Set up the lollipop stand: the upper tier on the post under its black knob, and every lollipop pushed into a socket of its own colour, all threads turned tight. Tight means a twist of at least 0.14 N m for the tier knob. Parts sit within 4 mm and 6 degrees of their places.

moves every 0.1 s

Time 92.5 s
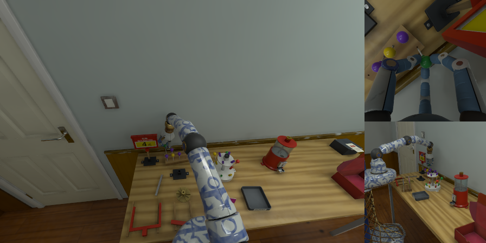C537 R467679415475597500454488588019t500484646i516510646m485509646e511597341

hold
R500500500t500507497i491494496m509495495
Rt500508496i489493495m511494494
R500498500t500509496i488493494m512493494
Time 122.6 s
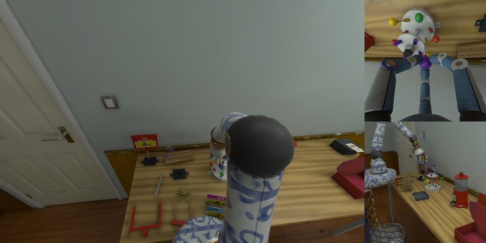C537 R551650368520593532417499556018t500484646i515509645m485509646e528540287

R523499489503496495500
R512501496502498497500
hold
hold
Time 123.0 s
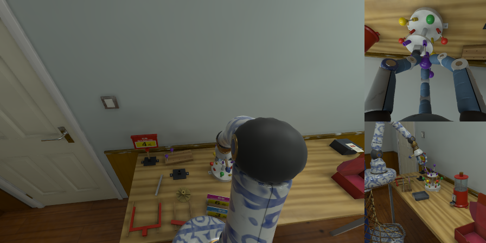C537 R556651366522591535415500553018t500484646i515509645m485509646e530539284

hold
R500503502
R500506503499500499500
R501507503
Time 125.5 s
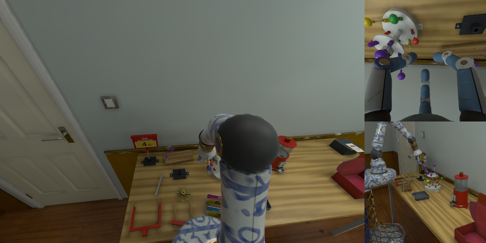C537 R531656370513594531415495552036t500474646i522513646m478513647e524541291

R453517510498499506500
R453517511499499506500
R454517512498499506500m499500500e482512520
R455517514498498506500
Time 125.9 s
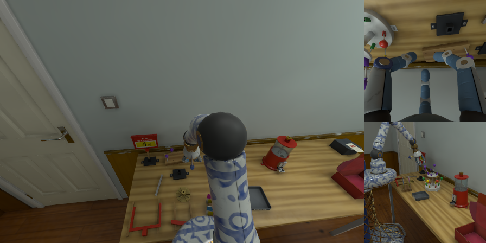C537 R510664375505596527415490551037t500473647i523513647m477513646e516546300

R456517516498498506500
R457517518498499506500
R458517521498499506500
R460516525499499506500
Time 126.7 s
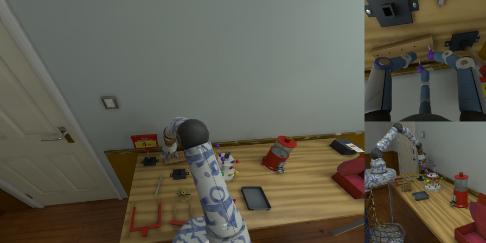C537 R474680395488597520416480550037t500473647i523513647m477513646e506568323

R488516515500499504500
R495509508
hold
hold
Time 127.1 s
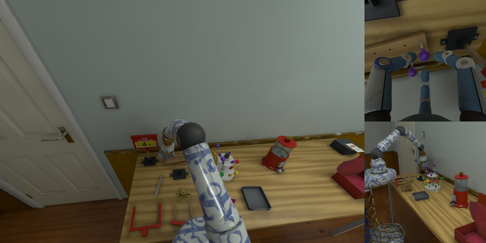C537 R471685399485597520416477549037t500473647i523513647m476513646e506573327

hold
hold
R500506501499500498500
R499513502498500497500t500503500i498499500m502499500
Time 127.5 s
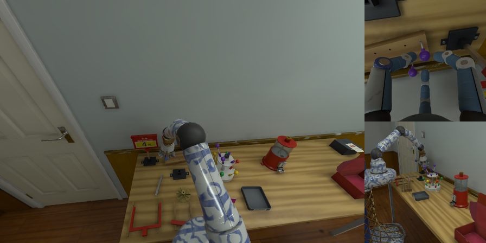C537 R471686400486597519416478549037t500473647i523513647m476513646e505574328

R499514503t500505500i496498500m504498500
R500511502t500505500i496498500m504498500
R500506501t500505500i496498500m504498500
Rt500504500i496498500m504498500
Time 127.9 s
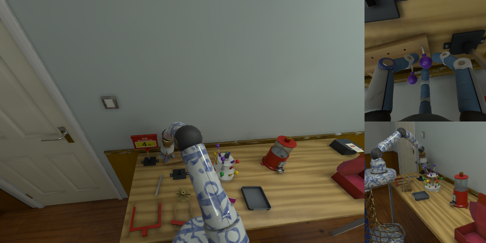C537 R471691400487598518415480549028t500479647i519511647m480511647e503578330

Rt500501500i498499500m502499500
Rt500507497i491495496m509495496
Rt500501500i498499500m502499500
R500498500t500504499i495497498m505497498
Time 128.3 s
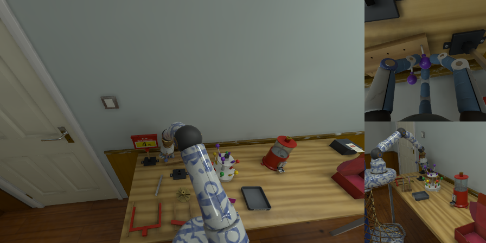C537 R471691400487598518415480549020t500482646i516509646m484509646e503578330

R500492500t500510496i488493494m512493494
R500485500t500515492i482489489m519489489
R500480500t500512494i485491491m515491491
R500477500t500510495i488493493m513493493
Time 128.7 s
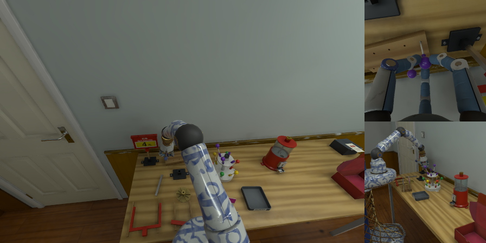C537 R470685400487597518415480549018t500484646i514508645m485509646e504575328

R500480500t500509496i488493494m512493494
R500484500i489494494m511493494
R500491500t500508496
hold
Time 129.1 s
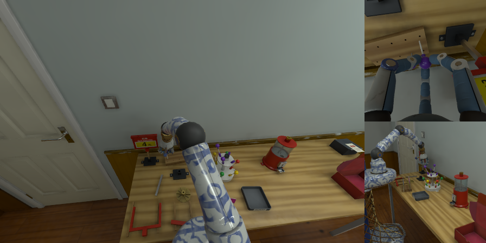C537 R470678401487598518415480549018t500483646i515509646m485509646e505571326

hold
hold
R513496502498503500500t500509496m512493494
R527492504497506501500
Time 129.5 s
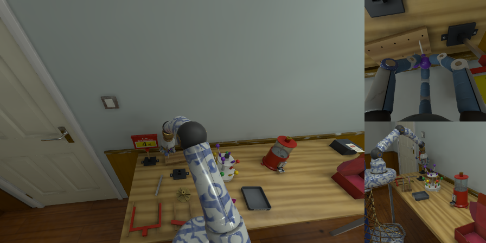C537 R474677401488598517417481552018t500483646i515508645m485509646e506571326

R540488506497509502500
R548486507496511502500
R551485508496511502500
R552485508495511502500
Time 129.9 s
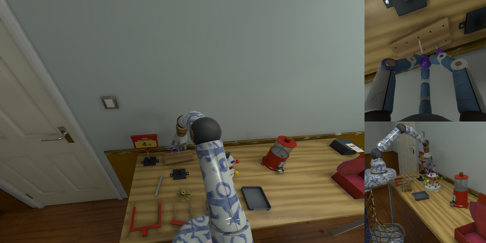C537 R495671404487598513427481566018t500483646i515508645m485509646e516567327

R552484508495511502500
R552484508496512502500e521498502
R552485508496512502500e520500503
R551485507495511503500e522503504
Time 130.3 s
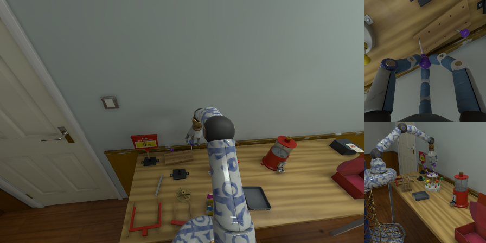C537 R517664408485598509441483579018t500483646i515508645m485509646e527567328

R552485506495511503500
R553485506496512502500
R552485504496512501500
R552486502495511501500
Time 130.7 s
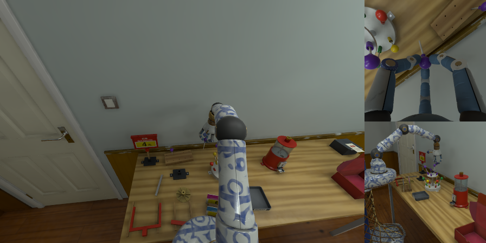C537 R540657410483598505456487589018t500483646i515508645m485509646e537569329

R553487500495511502500
R553487498496512502500
R551487493496512502500
R551487489495512501500
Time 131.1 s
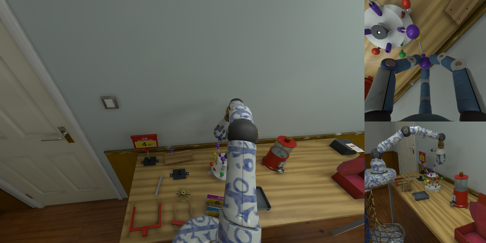C537 R563651408480598502473493596018t500483646i515508645m485509646e548573331

R551490486495512501500
R548494484495512501500
R535500485495510501500
R521506488496508500500
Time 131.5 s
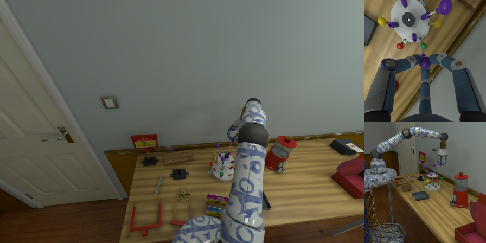C537 R581650402479598498489499599018t500483646i515508645m485509646e557577330

R509505494
R502502498499501500500
hold
hold
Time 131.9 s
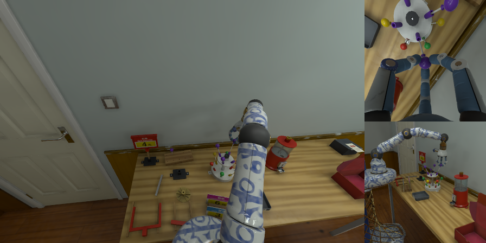C537 R582651401479598497491501600018t500483646i515508645m485509646e559577330

R499503499
R499506497
R498507497
R498507498t500512494i485491491m516490490
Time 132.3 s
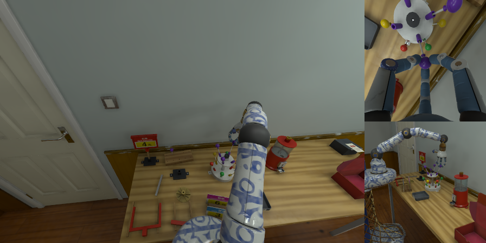C537 R582654400479598497491501600018t500483646i515508645m485509646e558576330

R498507498t500521488i474485482m527484481
R497509496t500528482i467481473m534480471
R497510496t500528481i466480471m535479469
R497511496500500500500t500528482
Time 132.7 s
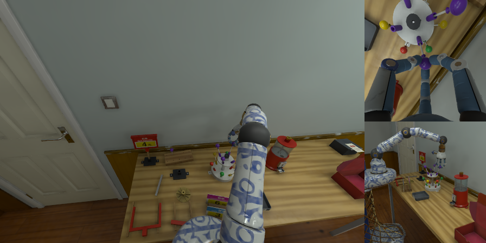C537 R581657399479598498491500600016t500485645i513509645m485509645e558575330

R497512496
R496511496
R497508497
hold
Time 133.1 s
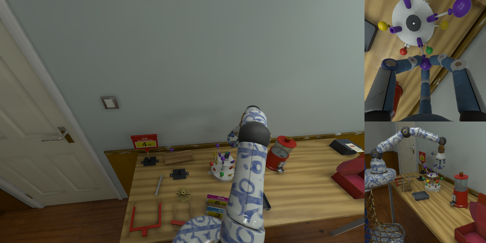C537 R580658398479598499491500600016t500486644i513509645m485509645e557574329

hold
R499504499t500515492i481488488m520488488
R500500500t500501500i499500500m501500500
R502492500t500499500i501500500m499500500
R502483500t500499500i501500500m499500500
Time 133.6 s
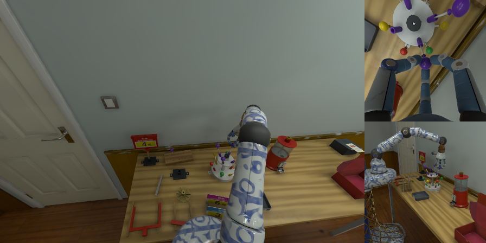C537 R581657398479598498491500600020t500483645i515510645m483510646e557574329

R497479504501499499500t500499499i501501499m499500499
R488482510502498499500t500495500i504502500m496502500
R472492517502496498500t500492501i507503501m494503501
R460502522502495498500t500492501i507503501m495503501
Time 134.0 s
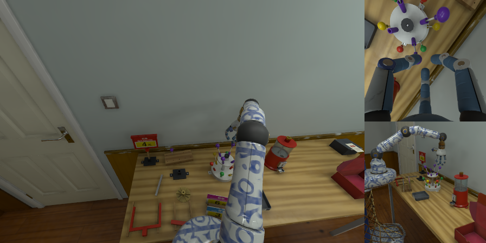C537 R575650403481598499488498599027t500479645i518511645m480511646e554573329

R453509522502496498500t500494501i505502501
R452512520502496498500t500497501i503501501
R450513515502496498500
R449513512502496498500m499501501
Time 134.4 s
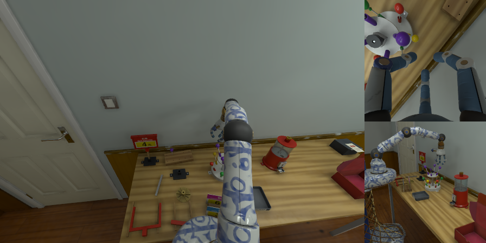C537 R554655411484599500481497598036t500474646i523513646m478513646e544575333

R449513508503496497500
R449513506503496497500m499500500
R448512504502496498500
R448512503502496498500t500499500e470502501
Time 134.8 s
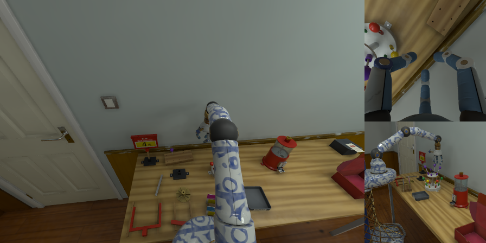C537 R531661414488599503475495597037t500474646i523513646m477513647e532575334

R448513502502496498500e469503500
R448513500502496498500
R449513500502496498500
R449514501502496498500
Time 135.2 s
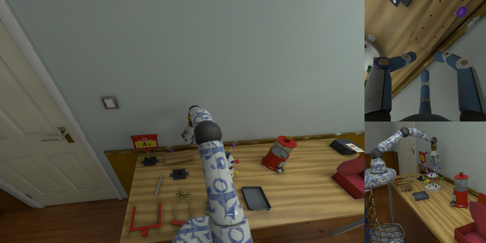C537 R509667414492600504469493595038t500473646i523513646m477513646e519577334

R449516501502496498500
R450519501502496498500
R453523501503496497500
R457526502503496497500
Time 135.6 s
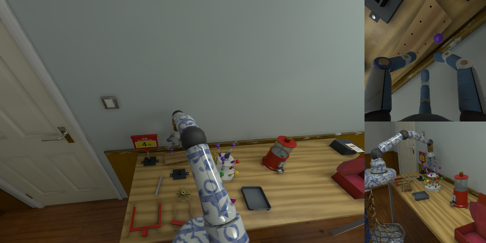C537 R487676414496600507463492593038t500473646i523513646m477513646e507585335

R470525502502496498500
R484521501501497499500
R494512501
hold
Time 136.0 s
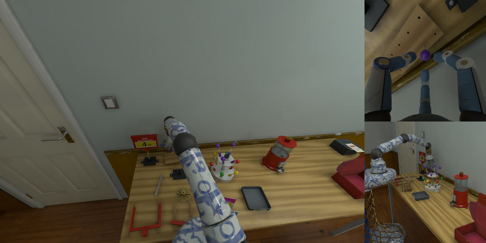C537 R478685415498600508459492591038t500473646i523513646m477513646e501593336

hold
hold
hold
R500507501501500499500
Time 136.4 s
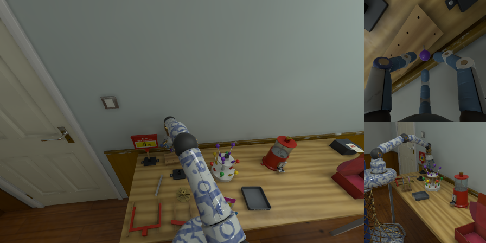C537 R478685415497600509459491591038t500473646i523513646m477513646e502592336

R500514502502500498500t500502500i498499500m502499500
R500515502t500505500i496498500m504498500
R500512501
R500506500t500505500i496498500m504498500
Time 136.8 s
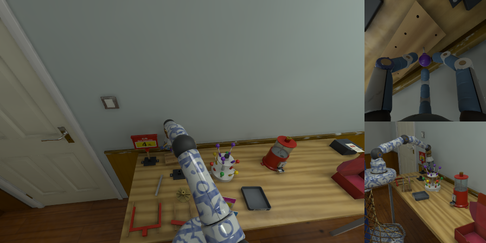C537 R479690416499599510459490591031t500477646i520512646m479512646e500596337

R500502500t500505500i496498500m504498500
Ri496498500m504498500
Rt500507497i490494496m510494496
Rt500501500i499499500m502499500
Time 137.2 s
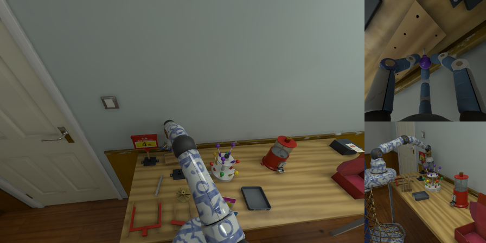C537 R479691416499599510459490591021t500482646i516509646m484509646e500596337

R500498500t500505498i494496497m506497497
R500492500t500511495i487492493m514493493
R500485499t500515493i482490489m518490489
R500479499t500512494i484491491m516491491
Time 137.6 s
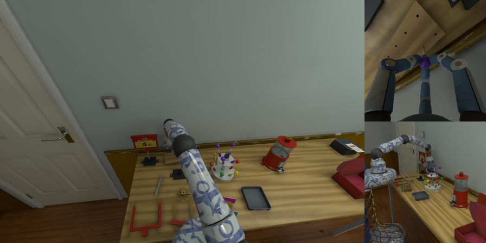C537 R478688416499599510459490591018t500483646i515509646m485509646e501594336

R500477500t500511495i486492492m514491492
R500480500t500510496i487492493m513492493
R500484500i487493493
R500491500i488493493m512493493
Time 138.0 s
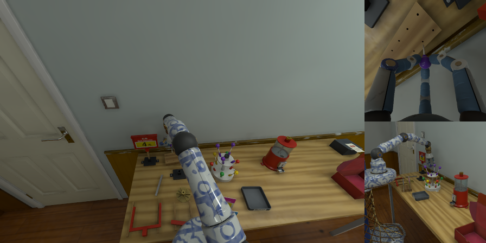C537 R478679416499599510459490591018t500483646i515508646m485509646e501590335

Rt500509496i488494494m512493494
Rt500508496i490494495m511494495
Ri490495495m510494495
R501498499t500507497i491495496m509494496
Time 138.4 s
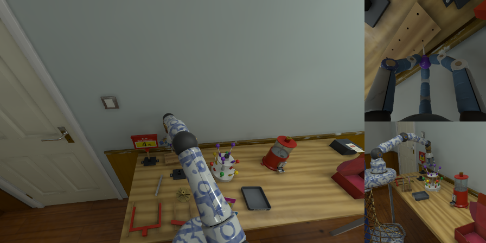C537 R478679416499599510459490591018t500483646i515509646m485509646e501590335

R506488497501502501500
R513478494502504502500
R527473487502506504500t500506497i492495496m509495495
R539474482502508505500i493496496m508495495
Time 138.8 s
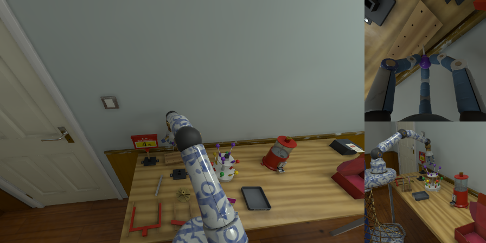C537 R485671413497599513464487593019t500483646i515509646m484509646e505578331

R545477479502508505500t500505498i493496497m507496496
R546480478502507504500t500506497i493496496m508496496
R546482478501507504500t500508497i490494495m510494495
R547483479501508504500t500509496i489494494m511493494e524473478
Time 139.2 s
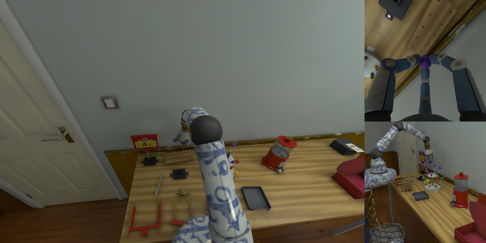C537 R504661404491598518477481595019t500483646i515509646m484509646e517561321

R548484479501508505500e523477478
R548485478501507505500
R548485478501507504500
R548486478501507504500
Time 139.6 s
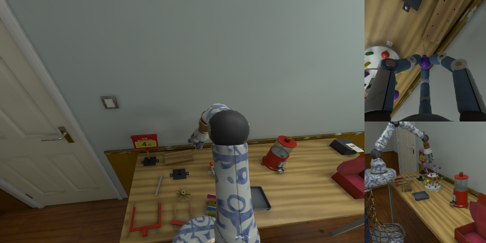C537 R525654395487597522490477597018t500483646i514509646m484509646e528551311

R548486478501507505500
R548486479501507505500
R548486479500507505500
R548486479500507505500
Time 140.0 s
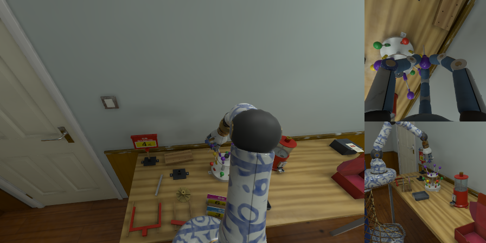C537 R546648386482595526502474597018t500483646i514509646m484509646e537546302

R549486478501507505500
R549487478501507506500
R548490479500507506500
R549495480500507505500
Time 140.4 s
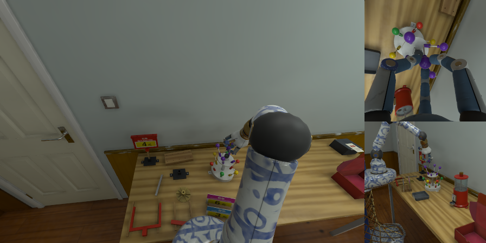C537 R567642376476592530515473595018t500483646i514509646m484509646e545544296

R548505481501507505500
R543515485501507506500
R528521492500506505500
R513522498500504503500
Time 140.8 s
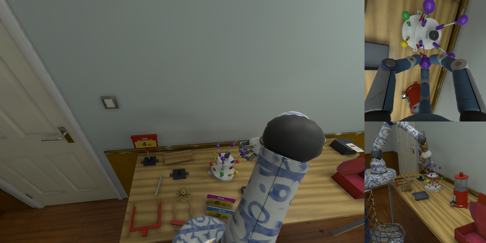C537 R585647370471590533527474593018t500483646i514509646m484508646e554547299

R504513500500502501500
hold
hold
R499500500
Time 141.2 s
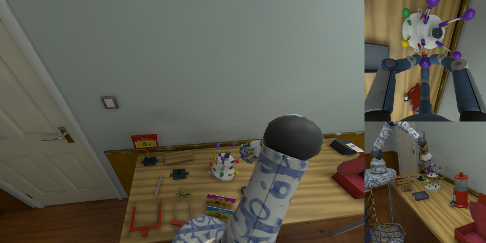C537 R586650370471590534529474592018t500483646i514509646m484508646e556548300

hold
hold
R499502501
R498505502499500499500
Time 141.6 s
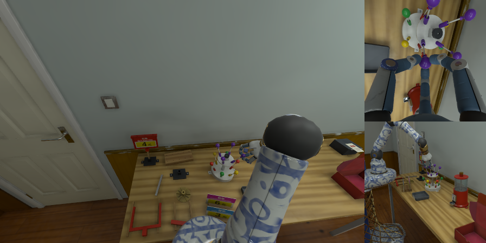C537 R586651371471590534529474592018t500483646i514509646m484508646e556549301

R497507503
R497507503t500512494i487491492m515492492
R497508502t500521488i476485483m526486483
R496509502t500528482i468481473m534481473
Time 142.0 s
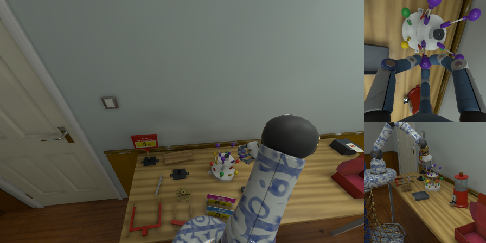C537 R585654372472590533529475592017t500484645i514508645m485509645e556549303

R496511503t500528481i467480472m535480471
R495512504t500528481i466480471m535480470
R495512504m535479470
R496511504500500500500
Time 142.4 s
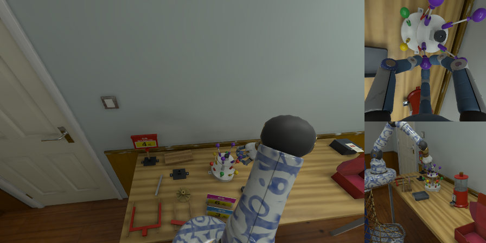C537 R584657373472590533529475592016t500485644i514509645m485509645e556551304

hold
R496508503
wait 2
R498504502t500515493i481488488m520488488
R500500500t500499500i499500500m501500500
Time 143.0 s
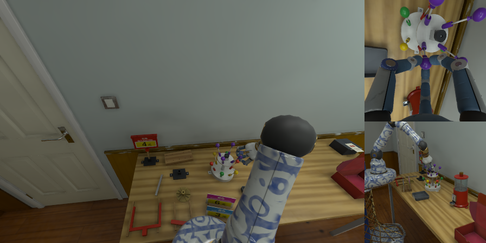C537 R584657373472590534529474592016t500485644i513509645m485509645e556550304

R502494498i501500500m499500500
R504486495t500499500i501501500m499501500
R504479490t500499499i501501499m499501499
R501475485t500495500i504502500m496502500
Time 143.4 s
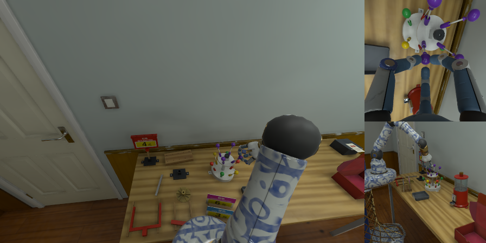C537 R585652370472590533529475592020t500483644i515510645m484510645e555548300

R494473476t500492501i507503501m494503501
R487472469t500492502i507503502
R484473466m496502501
R483475467t500497501
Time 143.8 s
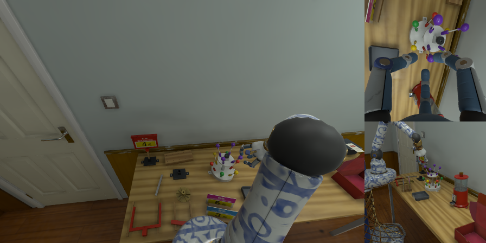C537 R581640358473590534529474592034t500475646i522513646m478513646e548541287

R487480474
R492485482i501500500
R496492492
hold
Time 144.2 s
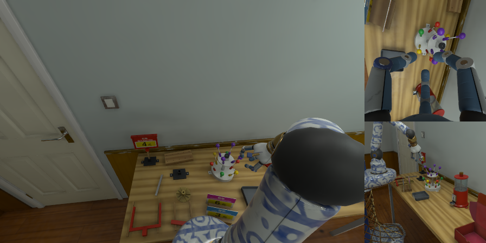C537 R577633350472590534529474592037t500474646i523513646m477513646e543538277

hold
hold
hold
hold
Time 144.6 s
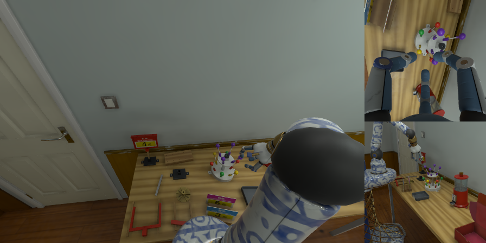C537 R577633350472590533528475592037t500474646i523513646m477513646e543538277

hold
hold
hold
hold
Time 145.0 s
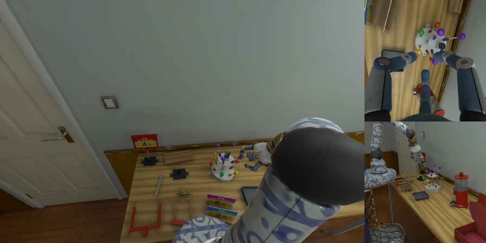C537 R577633350472590533528475592037t500474646i523513646m477513646e543538277

hold
hold
hold
hold
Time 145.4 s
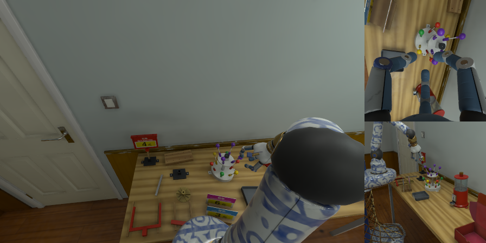C537 R577633350472590533528475592037t500474646i523513646m477513646e543538277

done
